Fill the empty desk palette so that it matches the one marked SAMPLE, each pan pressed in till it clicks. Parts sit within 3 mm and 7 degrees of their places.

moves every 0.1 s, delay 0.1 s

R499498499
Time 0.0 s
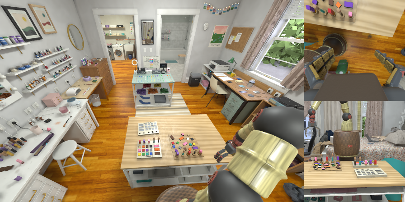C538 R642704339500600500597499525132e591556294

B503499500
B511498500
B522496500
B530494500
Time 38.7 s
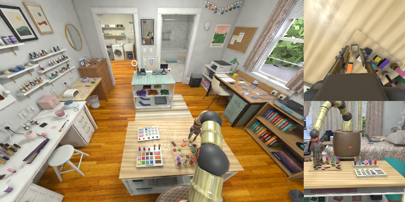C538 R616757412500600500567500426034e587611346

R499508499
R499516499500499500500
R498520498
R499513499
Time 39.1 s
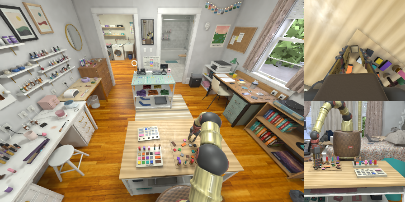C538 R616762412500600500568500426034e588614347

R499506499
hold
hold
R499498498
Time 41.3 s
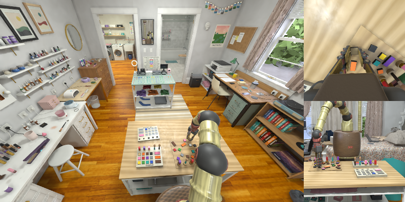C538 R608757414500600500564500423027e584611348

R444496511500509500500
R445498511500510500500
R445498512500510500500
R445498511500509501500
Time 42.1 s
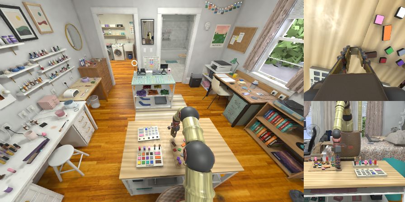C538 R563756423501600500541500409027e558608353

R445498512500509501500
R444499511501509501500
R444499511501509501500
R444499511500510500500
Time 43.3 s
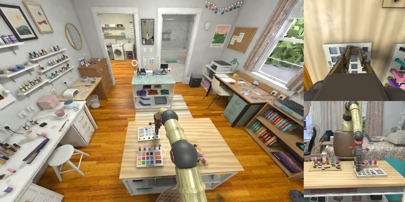C538 R519760433500600500514500401027e532619357

hold
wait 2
R502498499
hold
hold
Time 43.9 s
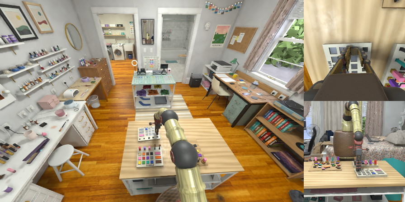C538 R520760433500600500514500401027e532619357

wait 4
R499499500
R497500502500501500500
R497501501
R499502500
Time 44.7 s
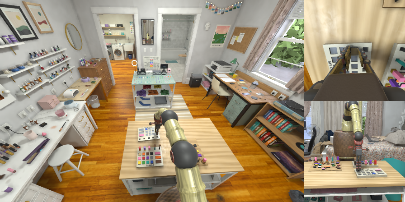C538 R519760434500600500513500401027e531620357

R500503499
R501504499
R501504499
R501504499
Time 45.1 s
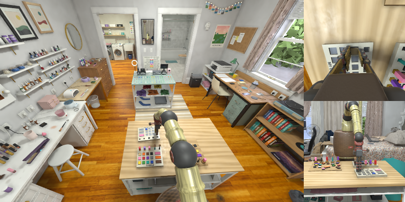C538 R519762434500600500513500401027e531621358

hold
hold
R500502499500500500510
R500502499500500500507
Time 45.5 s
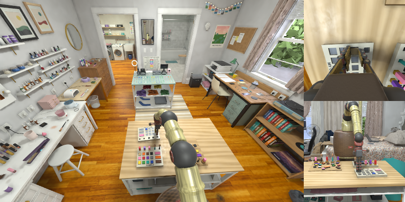C538 R519763435500600500513500401027e531622359

hold
hold
hold
hold
R501501498
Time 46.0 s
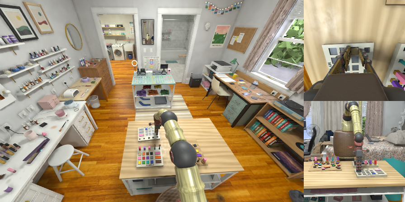C538 R519763435500600500513500401033e531622359

R501495497
R501489499
R500489509
R499495516
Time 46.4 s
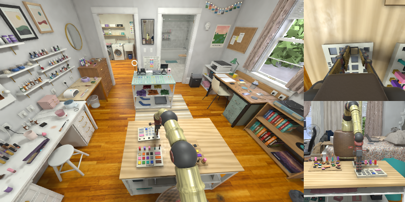C538 R519762434500600500513500401034e531621357

R500509513
R500517505
R501515499
Re498515507
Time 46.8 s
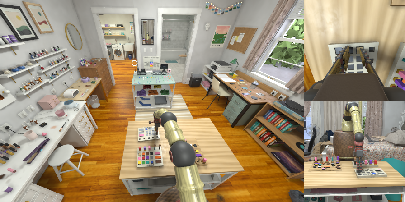C538 R518762440500600499513499401035e531626360

hold
hold
R502499498
R507485496
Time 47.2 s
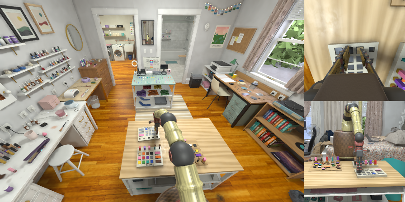C537 R518762442500600498513498401036e531628363

R523478490503499500500
R540475482502498500500
R552483476
R554491477500498501500
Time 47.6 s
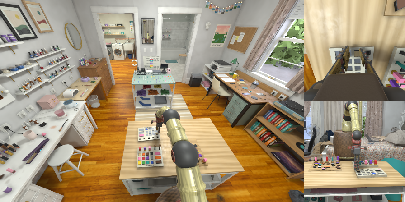C538 R524757436501600500514500401034e537616356

R553498478499497500500
R552500479
R552499479500498499500
R553498478500498500500
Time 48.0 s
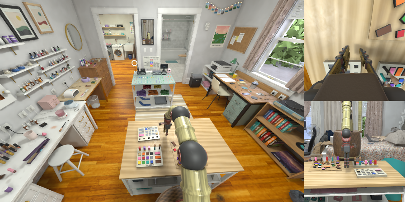C538 R548755428500600500517500402034e548609355

R553497477500497500500
R552498477
R552498478500498499500
R552499478499497499500
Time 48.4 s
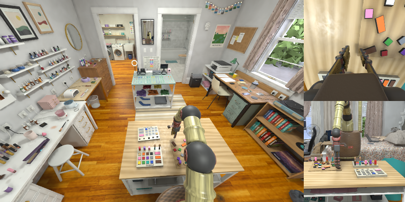C538 R567754420499600501520501402034e561605352

R552498479
R551498478500498500500
R551498478500498500500
R552498477500497499500
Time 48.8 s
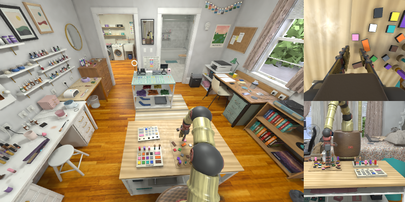C538 R588755412500600500523500403034e574603348

R552498478
R551499478500498499500
R545500481500498500500
R536502484500497500500
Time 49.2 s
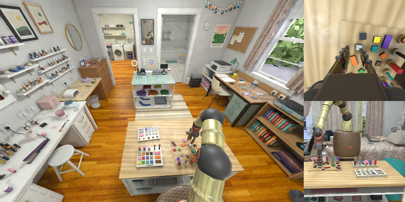C538 R609755403500600500526500404034e586603343

R521504490
R508505495
R500503498
hold
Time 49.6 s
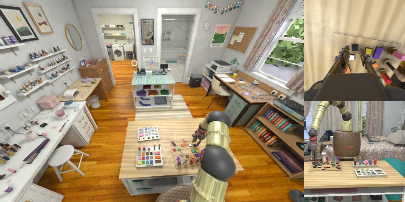C538 R622757398499600500529501404034e592605341

R499498499
hold
hold
hold
hold
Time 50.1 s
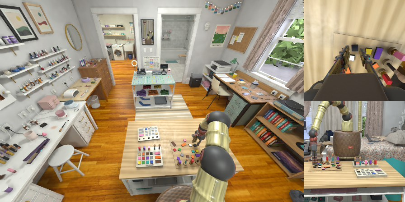C538 R622757398500600500529500404034e592605341

R498498499
hold
hold
hold
R500507498
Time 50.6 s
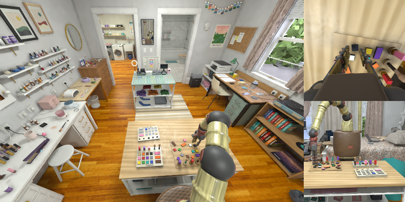C538 R622757398500600500529500404034e592605341

R500516497
R499519497
R500514498
R500506499500500499500
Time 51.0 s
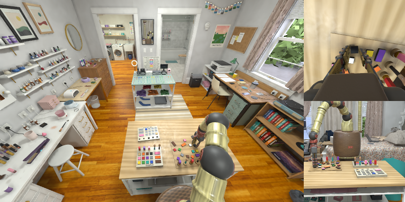C538 R622764398499600500529500404034e593610342

hold
hold
hold
R499498498500500500484
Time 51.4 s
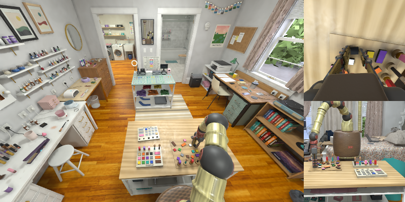C538 R622765398500600500529500404034e593611343

hold
R499498499
hold
hold
hold
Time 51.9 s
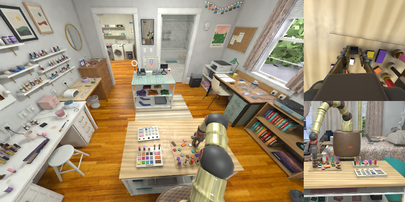C538 R622765398500600500529500404028e593611343

hold
hold
R499497499
R498488499
